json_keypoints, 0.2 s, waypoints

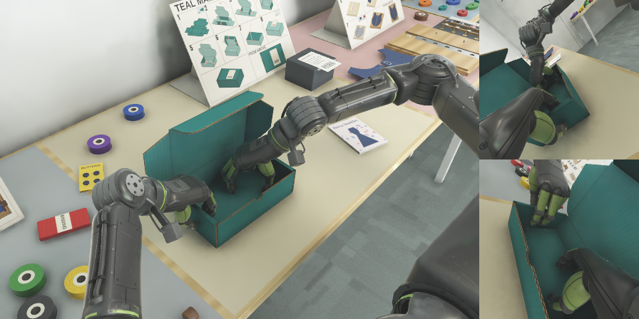R 499 6 17, 1 1 -100, 74 67 1, 56, tips 14 12 123, 23 83 126, 6 83 125, -10 41 64, -21 39 58. L 481 162 41, 5 -22 -97, -2 98 -22, 13, tips 14 -34 123, 24 -63 126, 6 -61 125, -10 -42 60, -22 -40 52. Base. Camera 26 482 669, 56 -52 -65, -67 -74 2
{"right": {"points": [497.9, 5.1, 136.8, 471.1, -19.4, 16.3, 527.2, 31.6, 17.4], "thumb": [13.5, 12.0, 123.3], "index": [23.4, 82.7, 125.5], "middle": [6.4, 82.9, 125.1], "ring": [-10.3, 40.6, 64.2], "little": [-21.3, 39.3, 58.0]}, "left": {"points": [475.0, 187.8, 158.1, 481.1, 177.6, 37.5, 481.7, 145.5, 44.8], "thumb": [14.1, -33.7, 123.0], "index": [23.9, -62.7, 125.7], "middle": [5.7, -60.6, 124.5], "ring": [-9.8, -41.9, 60.0], "little": [-22.0, -40.4, 52.3]}, "base": [0.0, 0.0, 0.000]}

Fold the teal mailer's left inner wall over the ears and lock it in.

{"right": {"points": [495.8, 3.0, 116.8, 468.6, -22.3, -3.4, 524.5, 28.7, -3.0], "thumb": [14.8, 12.4, 124.6], "index": [23.4, 81.5, 124.9], "middle": [6.2, 81.6, 125.5], "ring": [-10.0, 40.9, 63.7], "little": [-20.8, 39.3, 57.6]}, "left": {"points": [476.6, 188.7, 156.0, 481.0, 177.3, 35.5, 481.8, 145.6, 42.9], "thumb": [14.0, -34.3, 123.0], "index": [23.9, -62.8, 125.7], "middle": [5.6, -60.0, 124.3], "ring": [-9.9, -41.9, 59.2], "little": [-21.4, -40.4, 52.6]}}
